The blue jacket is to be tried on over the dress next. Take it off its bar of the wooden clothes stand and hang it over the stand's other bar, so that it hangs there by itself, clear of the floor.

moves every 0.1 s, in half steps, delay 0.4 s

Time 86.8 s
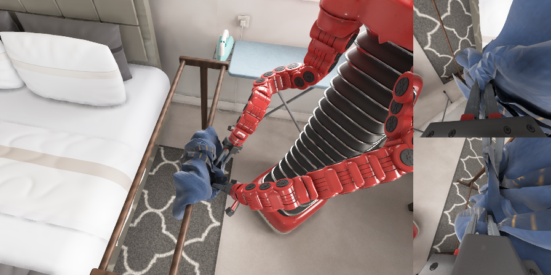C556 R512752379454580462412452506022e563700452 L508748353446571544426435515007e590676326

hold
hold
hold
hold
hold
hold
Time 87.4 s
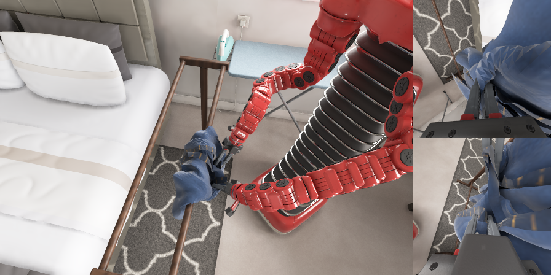C556 R512752379454580462412452506022e563700452 L508748353446571544426435515007e590676326

hold
hold
hold
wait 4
R502498500500500500540
R502498500500500500540
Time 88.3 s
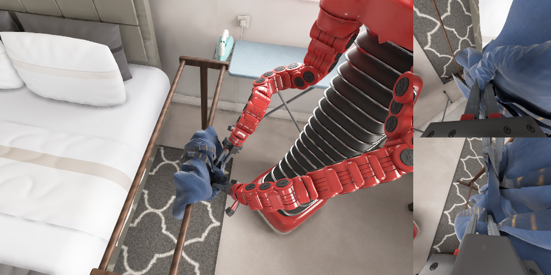C556 R512752379454580462412452506022e563700452 L508748353446571544426435515007e590676326

R502498500500500500540
R502498502500500500534
hold
R502498502
R505494503
R517470513501498494500
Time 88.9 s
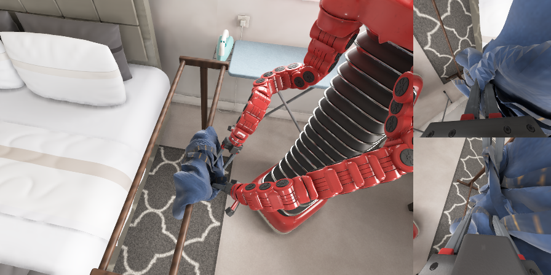C556 R512752379454580462412452506057e563700451 L508748353446571544426435515007e590676326

R531444524502494489500 L502498502500502500540
R542422537501492485500 L502498502500502500540
R551416541503492483500 L502498502500500500540
R564420534501488473500e480464524 L502498500500500500540
R578428523501482463500e465458519 L502498500500500500533
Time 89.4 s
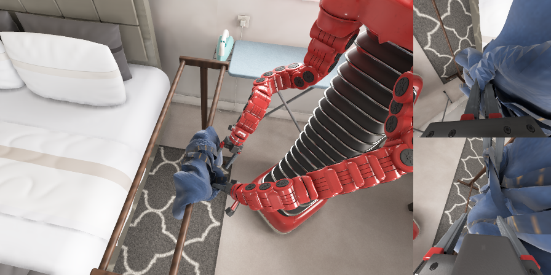C556 R513750380455581462412453505070e563700452 L508748353446571545426435515007e590676326

R591436517499476455500e453450519
R598436511499474453500e446444517 L504494499
R604436510499472451500e444442515 L520474486502502498500
R600436511499474453500e447446510 L537450470505506495500
R577450509499480464500e460462506 L552430455507510495500
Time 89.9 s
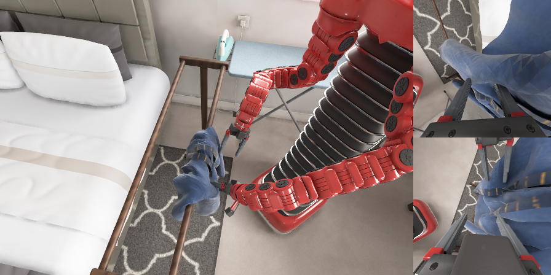C556 R525736386471587459405468499070e561693457 L508748353446571545426435515058e589677326

Re476478501 L559418450509512494500
L567416448513514491500e538452444
L571414445513514491500e537454440
L577414444514514489500
L581412443515516491500
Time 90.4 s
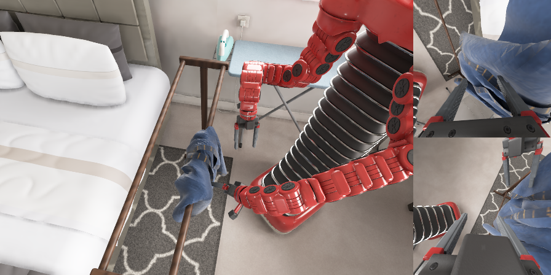C556 R542725388503590457402495483070e552683461 L513742348449572548425436516070e592672323

L581412443515516491500
L577416446515516491500
L558436462
hold
hold
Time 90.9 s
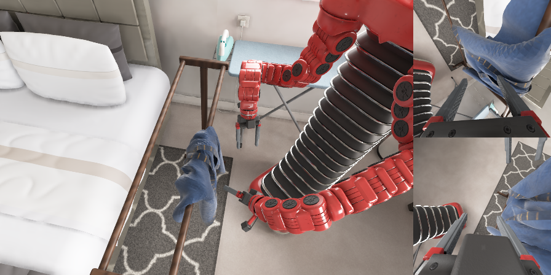C556 R543724388506590457402498482070e551682461 L526726337458570557423439518070e601663312

L506494501
hold
hold
hold
hold
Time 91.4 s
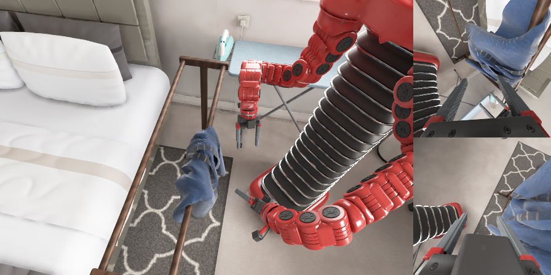C556 R543724388506590457402498482070e551682461 L534716331463569563422441519070e606660305

hold
hold
hold
hold
hold
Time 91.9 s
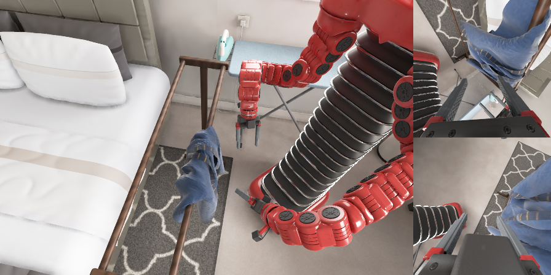C556 R543724388506590457402498482070e551682461 L535717331464569563422441519070e606660305

hold
hold
hold
hold
hold
